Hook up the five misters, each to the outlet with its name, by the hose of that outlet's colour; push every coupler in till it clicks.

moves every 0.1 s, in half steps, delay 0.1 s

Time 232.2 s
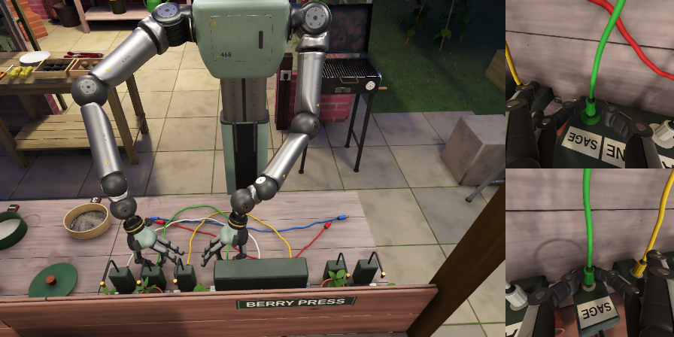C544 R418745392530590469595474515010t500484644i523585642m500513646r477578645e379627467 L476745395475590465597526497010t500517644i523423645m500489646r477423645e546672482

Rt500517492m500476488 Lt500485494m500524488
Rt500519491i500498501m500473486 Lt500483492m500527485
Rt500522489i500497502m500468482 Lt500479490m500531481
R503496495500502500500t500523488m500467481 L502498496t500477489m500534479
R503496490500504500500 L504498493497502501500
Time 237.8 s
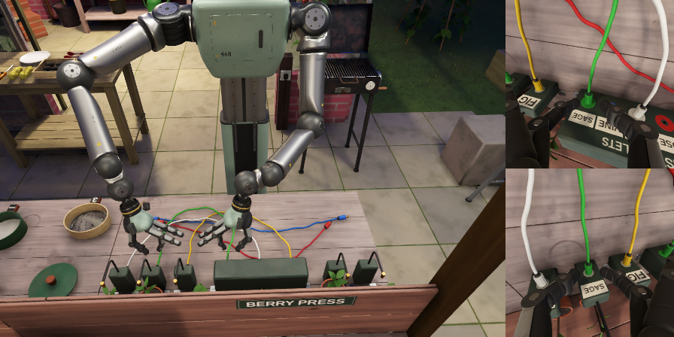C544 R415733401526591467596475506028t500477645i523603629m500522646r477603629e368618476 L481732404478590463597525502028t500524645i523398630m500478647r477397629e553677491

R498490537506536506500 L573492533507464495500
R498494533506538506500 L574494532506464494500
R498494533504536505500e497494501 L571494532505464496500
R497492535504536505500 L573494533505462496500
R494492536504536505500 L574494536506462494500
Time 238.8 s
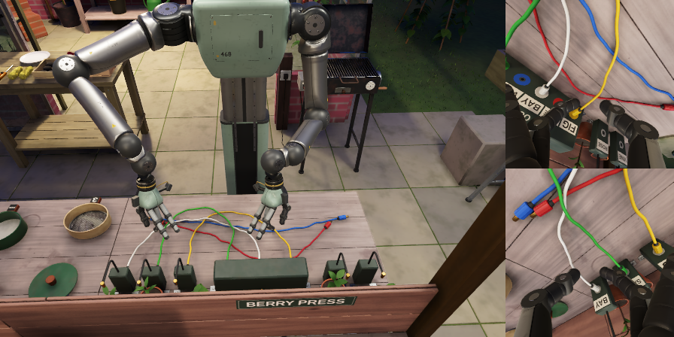C544 R411729421494594468580485442028t500477645i523603629m500522646r477603629e364618480 L520729422509594468574515565028t500524645i523398630m500478647r477397629e563686515

R496508537506538506500 L581510536505464496500
R496510537503538506500e522510476 L581510536505464496500
R497512539503538506500t500499500 L584514537506462494500
R495516538506536506500 L584518537506462494500
R494520540506536506500 L587520537505464496500
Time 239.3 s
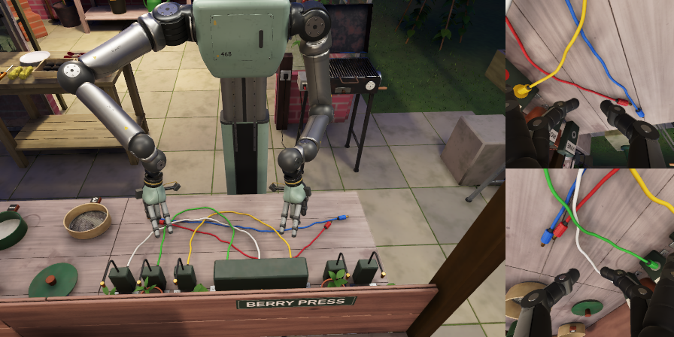C544 R409732430480595476556491418029t500476645i523603629m500523646r477603629e369621475 L542732432522595478548509587030t500525645i523398630m500477647r477397629e569686524

R494522540506538506500 L586524538505464496500
R494524540504538505500 L588526539506464494500
R494522540503536506500 L589524538504464493500
R493522537503534506500 L583522536503466495500
R496520532504530505500 L573520533504470497500
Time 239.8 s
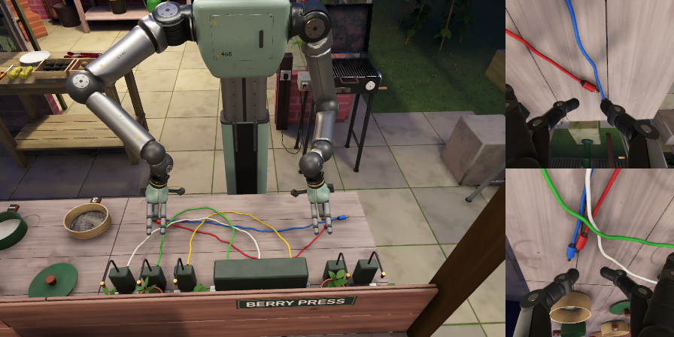C544 R407739441470595489525497403030t500475645i523603629m500523646r477603629e374627472 L566739442531595492516503599030t500525645i523398630m500477647r477397629e575685532

R494516527504524502500 L556518526504476497500
R497510519502516501500 L539512517502484496500
R498504512501508503500 L524504511501490498500
hold
R501500503500502500500 L501500503
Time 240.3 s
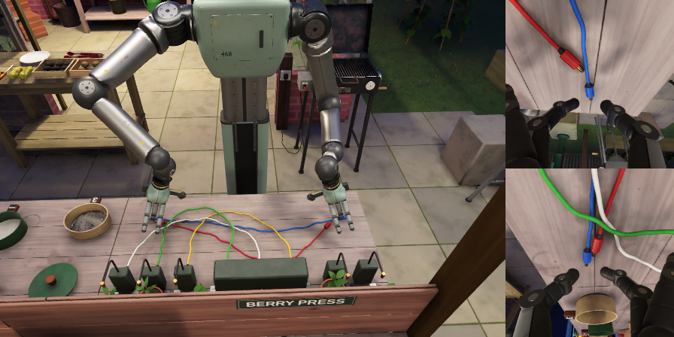C544 R406742447466594498506499400030t500475645i523603629m500523646r477603629e377631472 L580743448534594501497500600030t500525645i523398630m500477647r477397629e577685536

hold
hold
hold
L500498500
hold
L500498500
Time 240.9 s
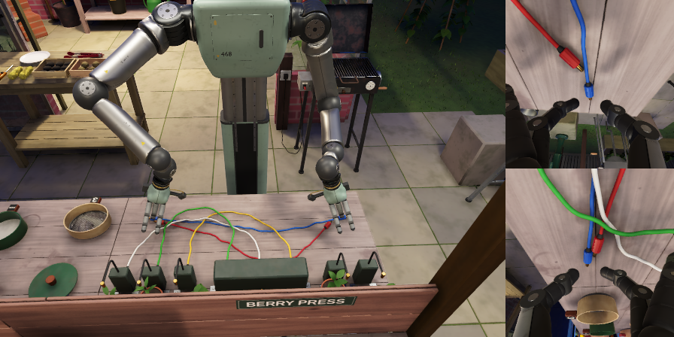C544 R406743447466594498505500400030t500475645i523603629m500523646r477603629e377631471 L580743448534594501496500600030t500525645i523398630m500477647r477397629e577685536

hold
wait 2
R491508504500498500500t500501500m500498500e498496499
R481520505t500504499i500499501m500493498r500499501
R476528507500498500500t500501500i500499500m500499500r500499500
R477530508t500504499i500499501m500495498r500499501
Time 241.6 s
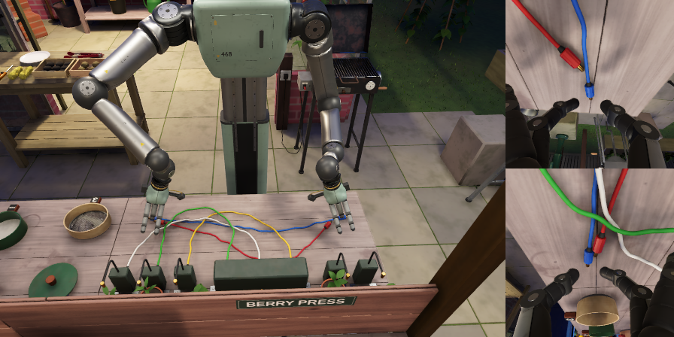C544 R404745448466594498506500400028t500476645i523603629m500521646r477603629e376631472 L580743448534594501496500600030t500525645i523398630m500477647r477397629e577685536

R485528506t500499501i500501499m500503501r500501499
R495526504i500503497r500503497
R502520508i500502498r500502498
R504516514500504500500i500502498r500502498
R508506518500508500500i500503497r500503497
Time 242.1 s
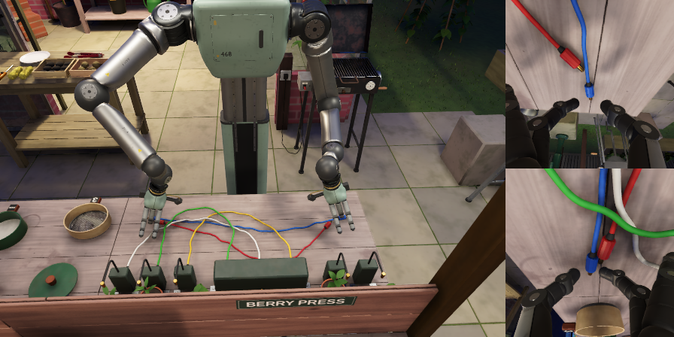C544 R401753449466594498506500400027t500476645i523601631m500521646r477601631e376634474 L580743448534594501496500600030t500525645i523398630m500477647r477397629e577685536

R512500520500510500500
R516498520498510499500
R517498519500510500500
R519498515500508500500
R519498511500506500500
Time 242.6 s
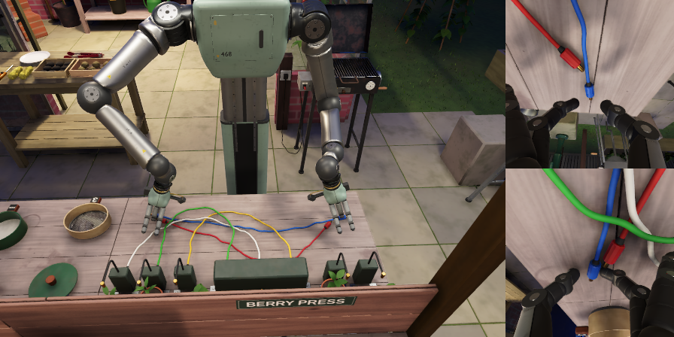C544 R404754454466594501498500400028t500476645i523600631m500522646r477600631e377637474 L580743448534594501496500600030t500525645i523398630m500477647r477397629e577685536

R512498507
hold
hold
hold
R502500501500502500500 L504510500
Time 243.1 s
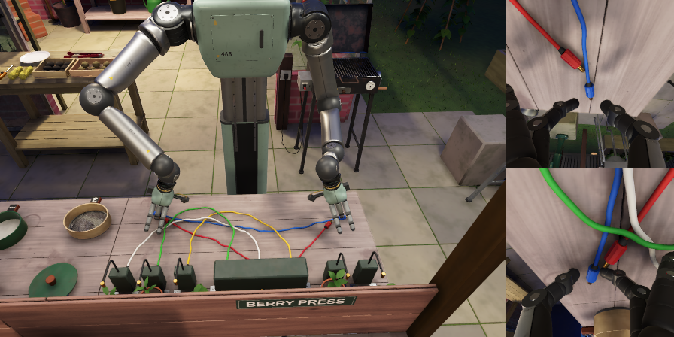C544 R406754455466594502495500400028t500476645i523600631m500522646r477600631e379638473 L580743448534594501496500600030t500525645i523398630m500477647r477397629e577685536

R502500501500504500500 L507522499500498500500
R502500501500504500500 L510530499
R501500498499506502500 L510532499
L507530499
R500500500500504500500t500502500i500502498m500499501r500502498 L504524500t500499500m500502500
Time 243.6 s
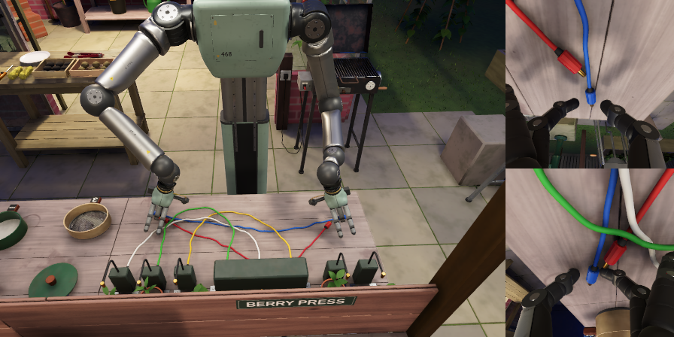C544 R407754455466594503491500400028t500476645i523600631m500522646r477600631e379638473 L582749447534594502495500600030t500525645i523398630m500477647r477397629e579685534

R502500501500504500500t500506500m500495500 L502520501t500495500m500505500
R500500500500504500500 L501516503
R501500498t500506500m500494500 L501510503m500505500
R500500496t500506500m500495500 L501504503500498500500t500495500m500505500
R500500496t500506500m500495500 L501502503m500505500
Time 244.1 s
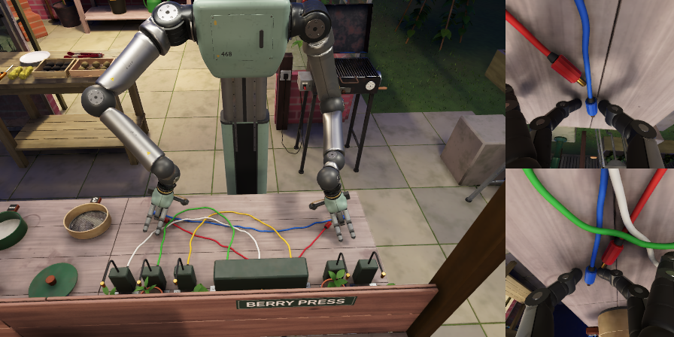C544 R407754454466594504488500401019t500481645i523600632m500518647r477600632e380639473 L582754447534594502495500600022t500521645i523398630m500481647r477397629e580684533

R500500496t500506500m500494500 L501502503500500500500t500495500m500505500
Rt500505498m500493497 Lt500495500m500506500
Rt500514494i500500499m500480490r500500499 Lt500495500m500505500
Rt500522488i500497502m500468481r500497502 Lt500496499m500507498
Rt500522488i500494504m500468481r500494504 Lt500487494i500502502m500520490r500504503
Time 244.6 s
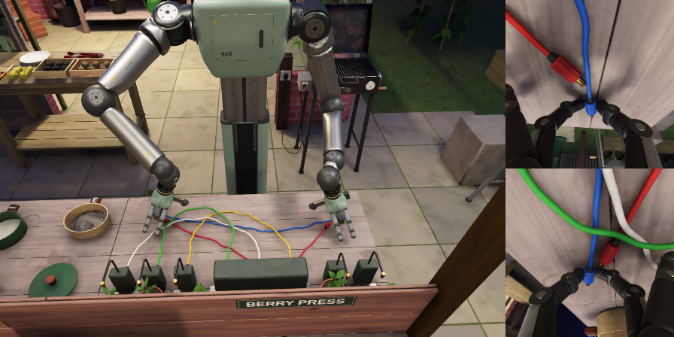C544 R407754453466594504488500401012t500484645i523599632m500514647r477599632e380639472 L582754447534594502495500600014t500517645i523398630m500486647r477397629e580684533

Rt500520491i500495504m500471485r500495504 Lt500479489i500505505m500532481r500506505
Rt500513495i500496503m500480491r500496503 Lt500476487i500508507m500534478r500506505
Rt500511496m500483493r500498501 Lt500476488i500507506m500534479r500506505
Ri500498501 Li500506505r500506505
Li500506504r500507505
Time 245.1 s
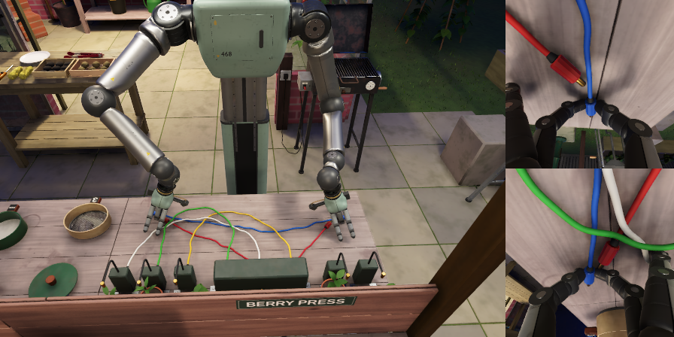C544 R407754453466594504488500401010t500485645i523590639m500513646r477589640e380639472 L582755447534594502495500600009t500515644i523404635m500488646r477404634e580684533

Rt500514494m500479490r500497502 Li500505504r500507504
Rt500513495i500497502m500481492r500495503 L500502500r500506504
Rt500511495i500495503m500483492 Li500504503r500507504e500500484
Rr500498501 Li500503502r500507504
Ri500498501r500499501 Li500501501r500505503e499500481
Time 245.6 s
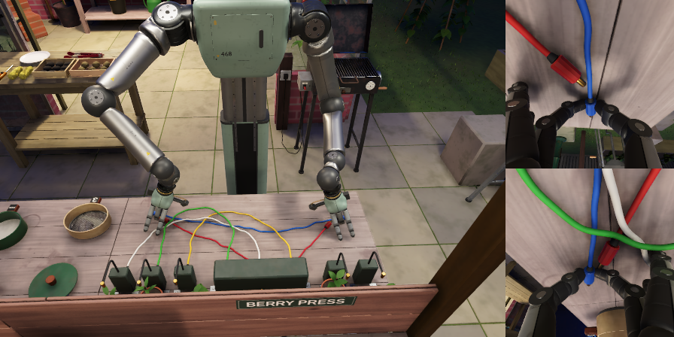C544 R407754453466594504488500401010t500485645i523588641m500513646r477585642e380639472 L582755447534594502495500600009t500515644i523411640m500488646r477413641e580684532

Rt500513495i500498501m500481492r500499500 Lr500504502
Rt500516493i500497501m500476488r500499500 L501500503e499500481
R502488505498496499500t500519491m500472485r500502499 L499492506500504500500e497500489
R500476512498490499500t500521490i500496502m500469483r500499500 L500478509499508502500t500478489m500533480r500502501
R504466523498482499500t500517493i500494503m500475488r500497501e479476505 L501464514498514504500t500484493m500525487r500503501
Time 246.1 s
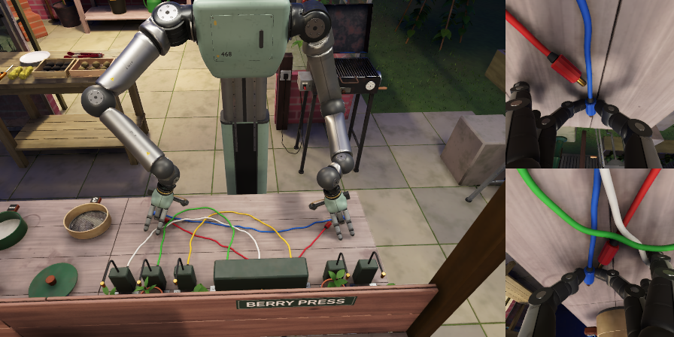C544 R407753453466594503489499401010t500485645i523586641m500513646r477584643e380638473 L582754447534594501496500600009t500515644i523412640m500488646r477419644e580684529

R507460533497476496500t500511496i500493504m500483493r500499500e475472509 L502458522498518504500t500490496i500501501m500516493
R509462546496472495500t500512495i500494503m500482492r500498501 L505458528496524503500
R512470557495468497500t500515493m500478489r500497501 L510464535496528503500i500501500r500502500
R515474563495464497500t500511495i500497501m500483492 L514468540496532503500i500499499r500501500
R519476561496464495500t500512495i500498501m500481492 L514474542496532503500
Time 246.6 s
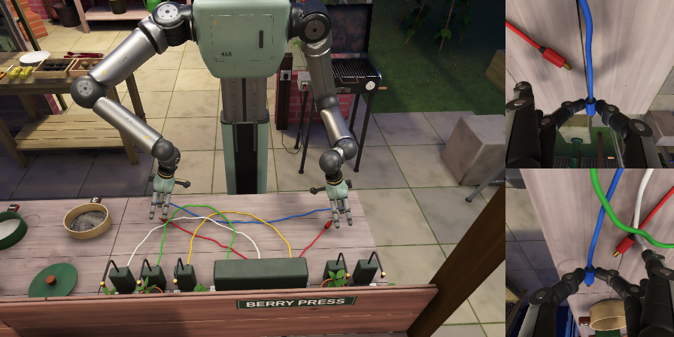C544 R409744462469595492512496401010t500485645i523579645m500513646r477581644e372633477 L583744453531595492515503599010t500516644i523414642m500488646r477423645e575685540

R526478553496464495500t500515494m500477489r500498501 L514480540496532503500
R533480543495464497500t500517492m500474486 L515482536496532503500
R549484532495464497500t500520491m500470484e512508491 L513484526495532504500r500499500
R566484518496464495500t500522489m500467481e528512474 L512486516495534504500
R581486502497464496500t500524488m500465479 L510488503495532504500e551476515
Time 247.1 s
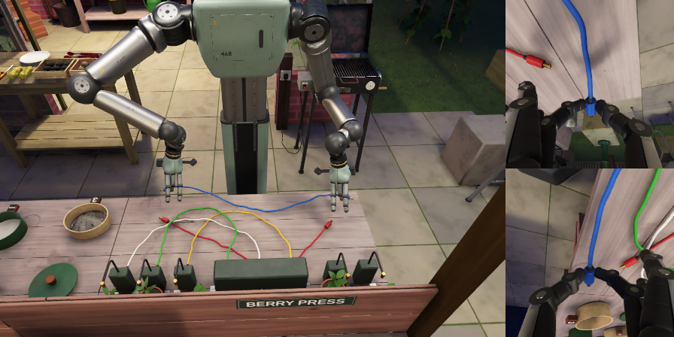C544 R417739475477595479545491411010t500486645i523578645m500513646r477578645e369633481 L586738462524595480544508589010t500516644i523416643m500488646r477423645e579682554

R592488491496464498500 L508488493495532504500e562472504
R597488485495464497500 L506488485495532504500e558470498
R597488481494464494500 L506490481495532504500
R592492478496464495500 L503492474495532504500
R589494471496464495500 L500490470495532504500
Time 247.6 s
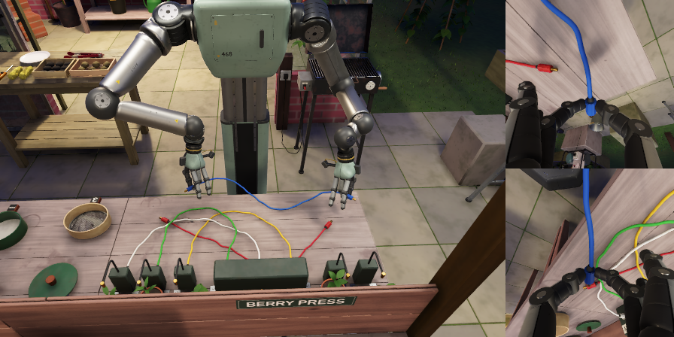C544 R442736472489594469571486431009t500486644i523578646m500513646r477577645e385639468 L588736459513594470569513571010t500516644i523416643m500488646r477422645e594675557

R584494460496464495500e542490469 L500492463495532504500
R580496450494464494500e533480473 L502494460495532504500
R572500439494464494500e520472477 L501496457495532504500
R565504428496464495500e514468478 L501498453496532503500
R557506417496466495500e512466479 L500504445495532504500
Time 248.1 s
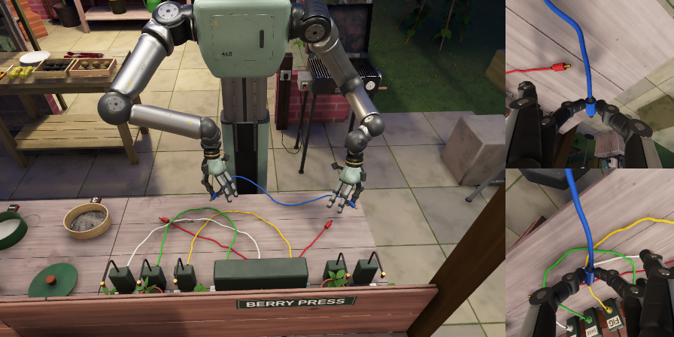C544 R465735460504593464590481460009t500486644i523578646m500513646r477577645e397637460 L589734449499593464586518547010t500516644i523416643m500488646r477422645e601672550

R548508412496468495500e510470482 L499508440495532504500
R542510407496468495500e510472482 L500512434494532503500t500488496m500518492
R538512407496468495500e516476484 L499514431494532503500
R536512406496470495500e523480483 L500514429495532504500
R536512406496470495500e529488484 L500512429496532503500t500485494m500521490
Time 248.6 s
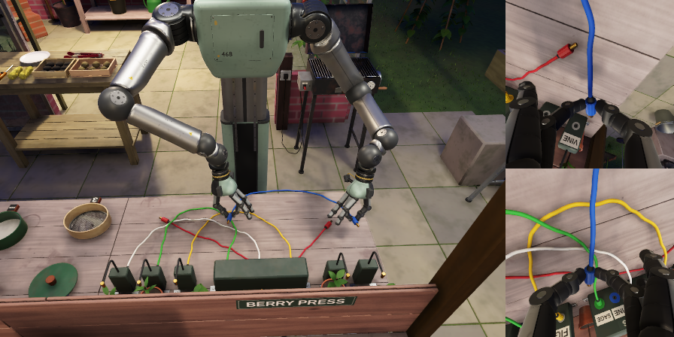C544 R479738436517591464597477490009t500486644i523578646m500513646r477577645e402630455 L589738432485591462596523518010t500516645i523416643m500488646r477422645e604671534

R533512406496470495500e533494486 L499516431496530503500t500483492m500525487
R532512408496472495500e540498486 L499518431495528504500t500480491m500528485
R524522420496480495500e543508489 L499524440496520503500t500478489m500532481
R512530436497490496500 L499528452t500476488m500535479
R503524454498496499500 L497520464498502499500
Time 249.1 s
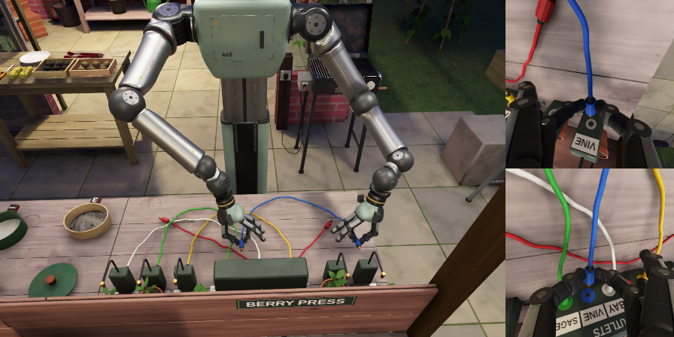C544 R489743410529590466595474515009t500486644i523578646m500513646r477577645e412629451 L589743412473590465596526492010t500515644i523416643m500488646r477422645e603668512

R500512468 L497506473t500477488
R498502483 L499498486t500478489m500533481
Lt500484492i500496498m500525487r500502501
Lt500490496i500497498m500516493
Li500497498
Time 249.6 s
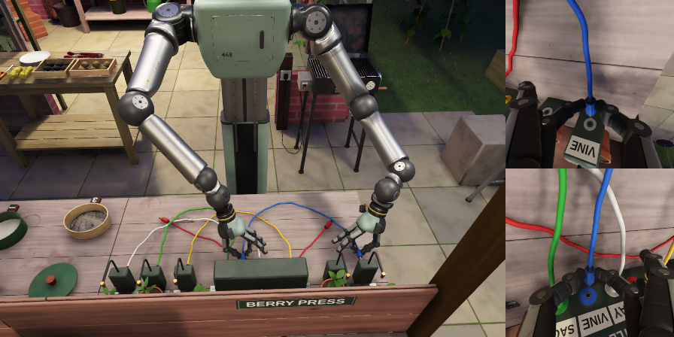C544 R490746402530589467595474517009t500486644i523578646m500513646r477577645e416631451 L589746405473589465596526490009t500515644i523415643m500488646r477423645e600667504

Lr500500499
Li500501500r500499499
hold
R496500503
L496498503i500504502
hold
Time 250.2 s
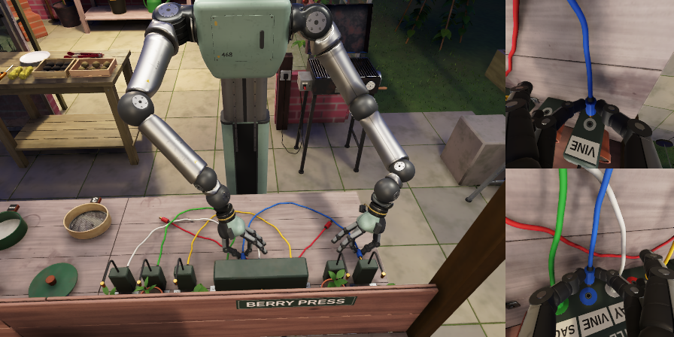C544 R489747402530589466595474517009t500486644i523578646m500513646r477577645e416632451 L589746406473589464596526490010t500516645i523415642m500488646r477423645e600667505

hold
Li500503502r500499500
R497496496 L499496497502500501500
R498492487503500499500 L498494487504500500500
R500490479504502500500 L495492479507500499500i500500499
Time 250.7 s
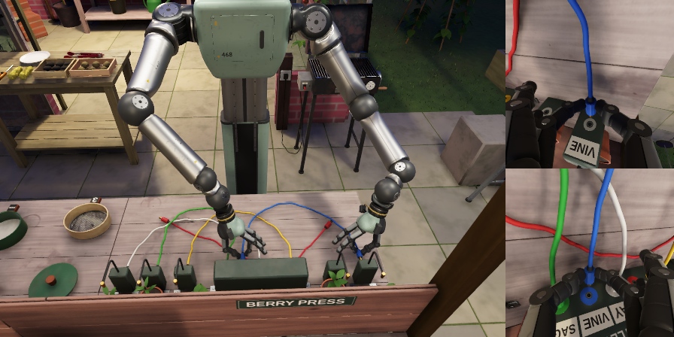C544 R489746402530589467595474517009t500486644i523578646m500513646r477577645e416632451 L589746405472590465596526491010t500516645i523419644m500488646r477422645e600667504

R501492478 L494494478
R500492479502502501500 L495494481504500500500
R499494486 L498494487i500503501
R500496488 L499494490
R499498490 L497498494
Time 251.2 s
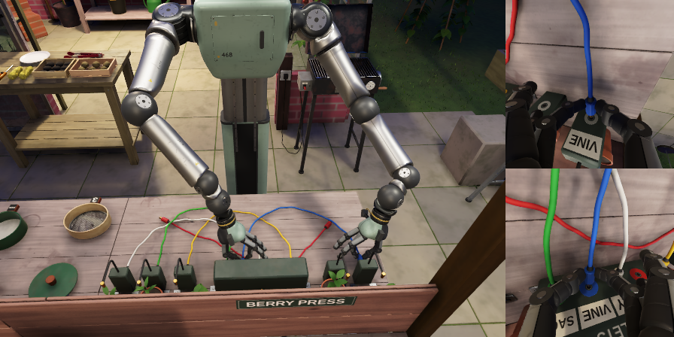C544 R490745396529590468596474514009t500486644i523578646m500513646r477577645e419631450 L589745399472591469596526492010t500516645i523420644m500488646r477422645e598664495

R499498490 L497496489
R497498489 L499498490
R498498492 L498498492
R498498495
Lt500487495m500520491
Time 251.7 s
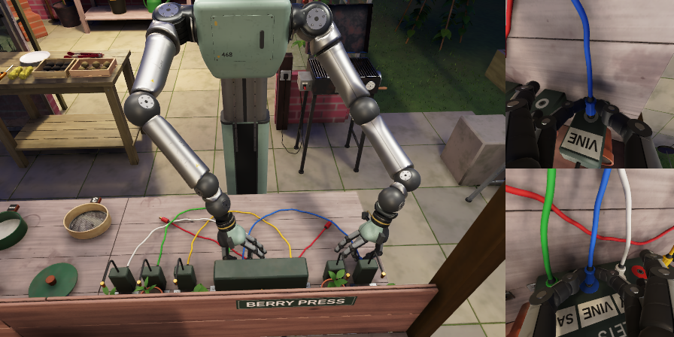C544 R490745394529590469595474515009t500486644i523578646m500513646r477577645e421631450 L589746397472591469596526492010t500516645i523422645m500488646r477422645e597662491

Lt500484493m500523488
Lt500481492m500527486
Lt500478489m500531482
R498496495 L499496497497502501500t500476488m500534479
R498496487 L499496490496502500500
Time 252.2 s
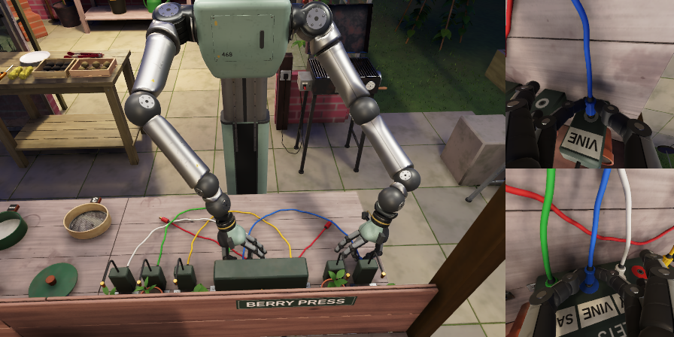C544 R490745394529590469595474515009t500486644i523578646m500513646r477577645e421632450 L589746397472591469596526492009t500515644i523422645m500488646r477422645e596662491

R496496475 L496496477
R494494465 L496494470
R493494462 L496492470
R494492460 L494490469
R496494461 L493494471
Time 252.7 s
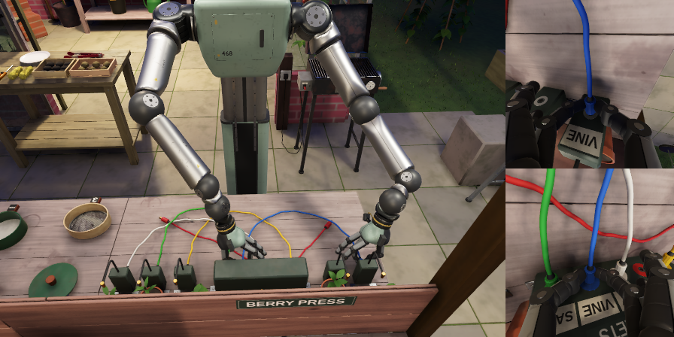C544 R490745392530591471595474515009t500487644i523578646m500513646r477577645e423632450 L589745395472591469596526491009t500515644i523422645m500488646r477422645e595660487

hold
R497496464 L493496471
R498498462
R496496461
L493492476
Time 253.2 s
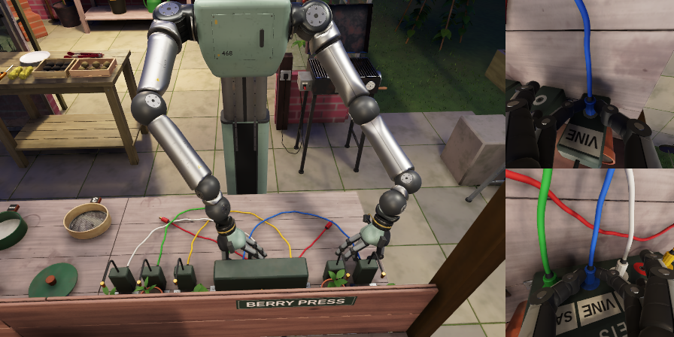C544 R490745391529591471595474515009t500487644i523578646m500513646r477577645e425633450 L589746394472591469596526490009t500515644i523422645m500488646r477422645e594659485

hold
hold
R496494482e502492496 L496494486
R497496496 L499496497
R498498504 L498496504
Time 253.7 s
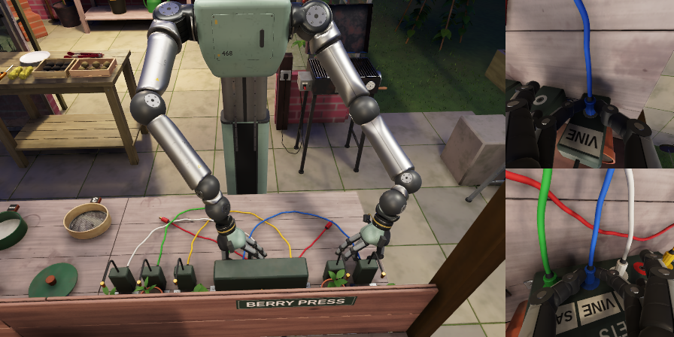C544 R490745391529591470595474515009t500487644i523578646m500513646r477577645e424632450 L589746394472591469596526490009t500515644i523422645m500488646r477422645e595659486

R497498505 L499496506
R497498505
R497498505
L498496504
Lt500480490m500532481
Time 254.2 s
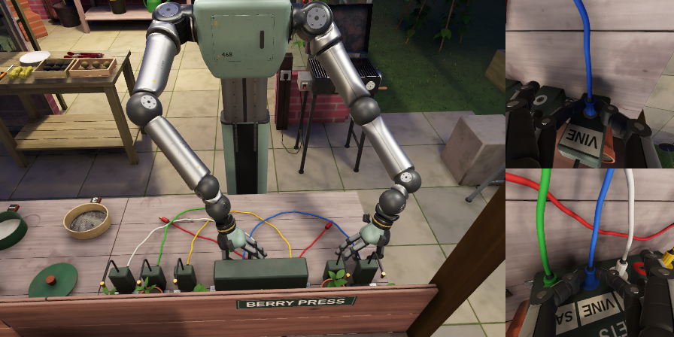C544 R490745391529590468596474514009t500487644i523578646m500513646r477577645e422631450 L589746394472591468596526490009t500515644i523422645m500488646r477422645e596661489

Lt500486494i500502501m500524488r500502501
Lt500490496m500517492r500503501
L501496507i500501501r500502501
L500496509r500501500
L500496509t500487495i500499499m500521490r500499500
Lt500485493m500525487
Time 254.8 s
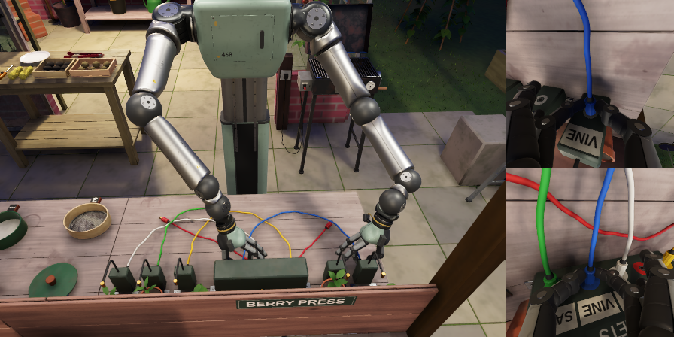C544 R490745391529590468595474514009t500487644i523578646m500513646r477577645e422631450 L589746395472590468596526490010t500515644i523424646m500488646r477424646e596661490

Lt500482492i500499499m500528485
Lt500480490m500531482
Rt500513494m500479490 Lt500489496m500518492
Rt500501500m500498500 Lt500499500i500501500m500502500
Rt500499500m500501500 Lt500501500m500499500
Lt500501500
Rt500500499m500500499 Lt500501499m500500499
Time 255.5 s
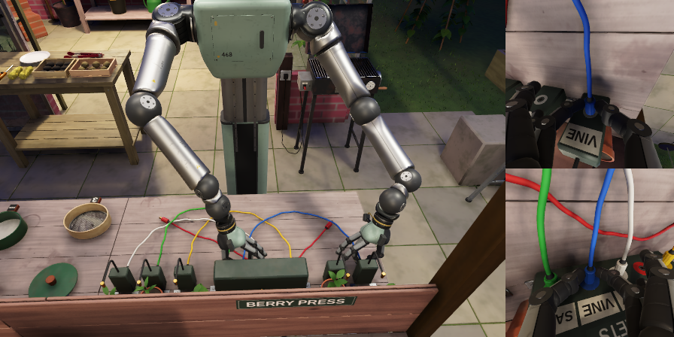C544 R490745391529590468595474514013t500485645i523578646m500515647r477577645e422631450 L589745395472590468596526491013t500516645i523424645m500486647r477423646e596661491

Rt500499499m500500499 Lt500502499m500500499
Rt500496499m500504499 Lt500505500i500498500m500496499r500498499
Rt500492500i500512493m500507500r500512493 Lt500507500i500486494m500492499r500487493
Rt500492500i500515491m500507500r500514492 Lt500505501i500485492m500491500r500483490
Rt500495501i500516490m500504501r500514492 Li500482489m500495500r500483489
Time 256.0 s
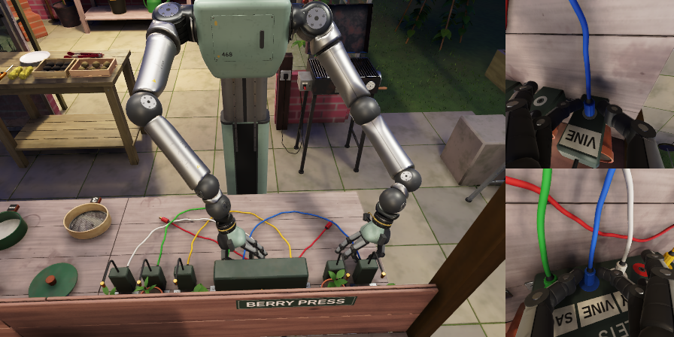C544 R490745392529590469595474515022t500480644i523582643m500520646r477582643e422631450 L589746396472591468596526491023t500521644i523417643m500481646r477417643e597661491

Ri500516489r500513492 Li500487491m500499500r500487491
Rr500510493 Lt500501500i500490492m500501500r500490492
Rr500510493 Li500493494
Ri500504497 Lr500496497
R495492504 L500490504
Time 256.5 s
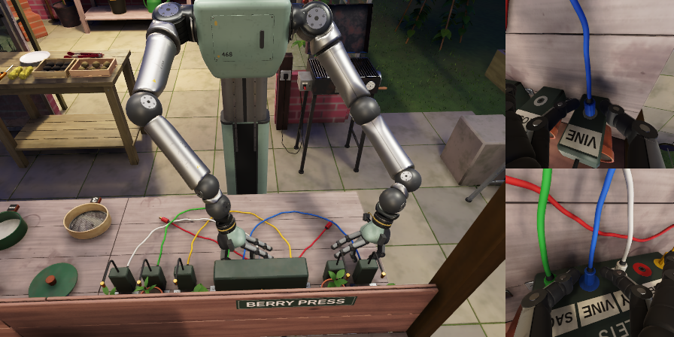C544 R490745392529590468595474514028t500476645i523601631m500522647r477600631e422631450 L589746395472591468596526491028t500523645i523400631m500478646r477399631e597661491

R493482508r500501499 L503476511i500498499r500499499
R489468517r500502498 L507460524
R486456529 L507448541
R483450543500504500500 L504444550500492500500
R481448556502510501500e456464501 L495452554503480499500e512522557
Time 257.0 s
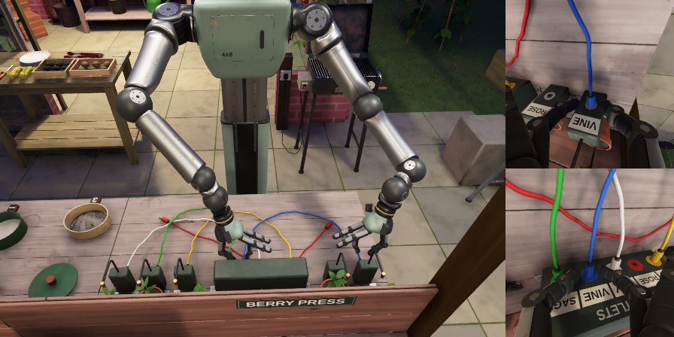C544 R488738396529590468596474514028t500476645i523603629m500522647r477601631e416627450 L591737401473591468596526491028t500523645i523397629m500478646r477398629e601662497

R474460556504518502500e461474504 L488466546504470497500
R468476542504526502500e472488505 L485482531504466497500
R466490529505532503500e481498505 L484492521505464498500
R465494522505534503500e488502505 L484496516505462498500
R465496522505532503500e491502504 L485494515505462498500
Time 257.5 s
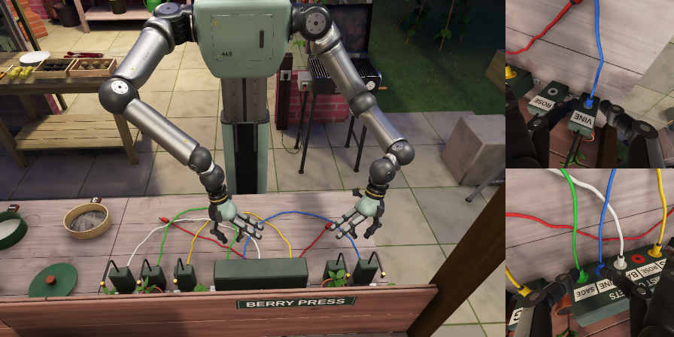C544 R480731407520592465597476492028t500476645i523603629m500522647r477601631e406621451 L588731411484592465595524521028t500523645i523397629m500478646r477398629e601668510

R464494524503532504500 L484494516504462497500
R464494524503532504500 L483494518504464497500
R464494524505534503500 L484494521506464497500
R464496524505534503500 L484494516506464497500
R464496524504532505500 L485496515504462497500
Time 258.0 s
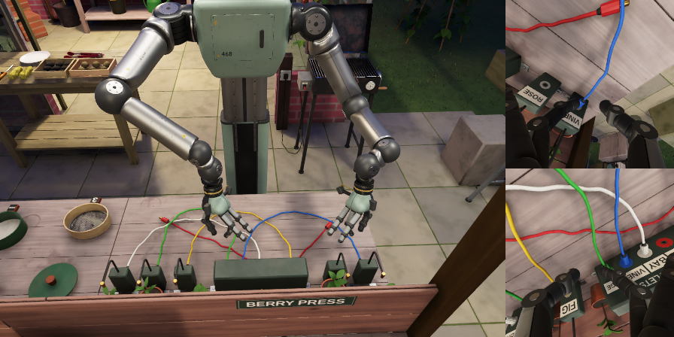C544 R470729413507593465590479461028t500476645i523603629m500522647r477601631e403622452 L585730415499594466582520554028t500523645i523397629m500478646r477398629e596673513

R463498521504532505500 L484496516504462497500
R465496522504532505500e503502499 L485498519505464498500
R467498523503530504500e504498497 L486498517505466496500
R474498518504524502500e502502501 L488498509502472496500e450520484
R476500514504520502500 L489498508503478499500e408536493
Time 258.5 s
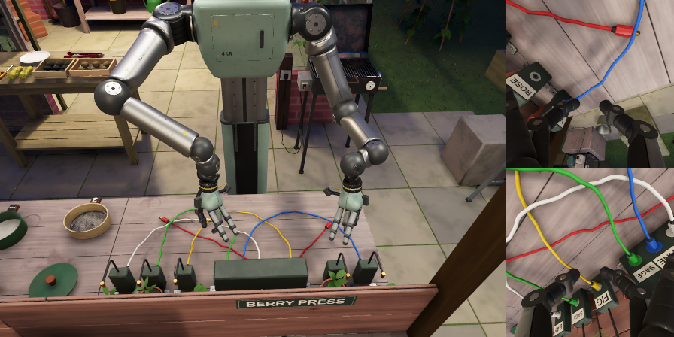C544 R461729418494594468576483437028t500476645i523603629m500522647r477601631e402623453 L582730419511595471560516578028t500523645i523397629m500478646r477398629e587677511

R476500514503518504500 L490502515504480500500e400534499
R472500517503522504500 L485504519506474497500e424524506
R467502523504530502500t500499500 L485502519505468496500t500501500m500499500e452516512
R463504525504532502500m500501500 L485504519505464496500e472510517
R463504525504532505500 L487504520505462496500e488506514
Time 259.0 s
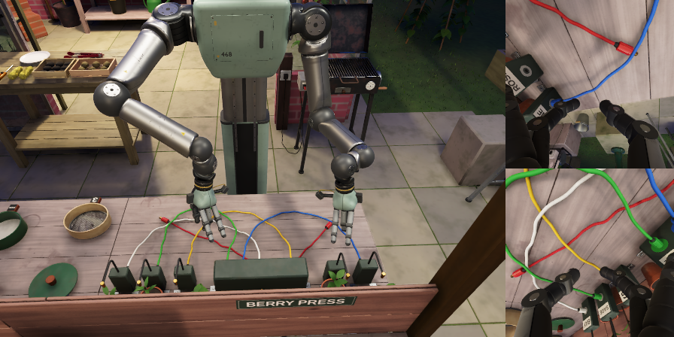C544 R453730423486595473559486421028t500476645i523603629m500522647r477601631e401625454 L579731422519596479539513591028t500524645i523397629m500478646r477398629e566685512

R462506523504532505500 L485506519505464496500t500501500e494502506
R462508523504534505500 L486508517504464497500
R460510523505532503500e496502503 L486510517504464497500
R459510525504532502500e498492499 L485510519504462497500
R459512525503532504500e496494500 L485510519504462497500
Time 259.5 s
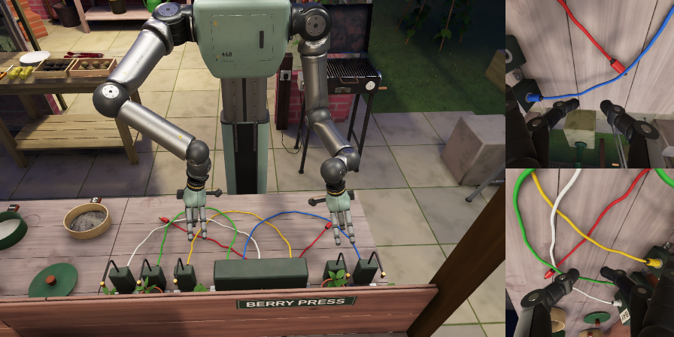C544 R442732429476596483533492406030t500476645i523603629m500523647r477601631e399627455 L575733427526596491505508600030t500525645i523397629m500477646r477398629e563686515

R458514527504532505500 L485512519505464498500
R456514526504534505500 L486514517505464498500
R458516527505534503500 L486514517505464496500
R458518527504532502500 L485516519505464496500
R456516526503532504500 L485516519504464497500
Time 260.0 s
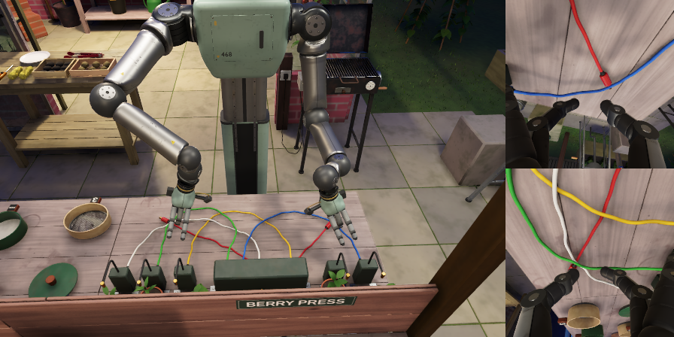C544 R431737436470595495502496400030t500476645i523603629m500523647r477601631e396628457 L571737431529595506470503595030t500525645i523397629m500477646r477398629e561686514

R459516525504532505500 L485516519504462497500
R460516523505530503500 L487516520504464497500
R465514522504526502500 L488516518504468497500
R471512519502522501500 L490512515504472497500
R478508515502518501500 L491508511503478499500
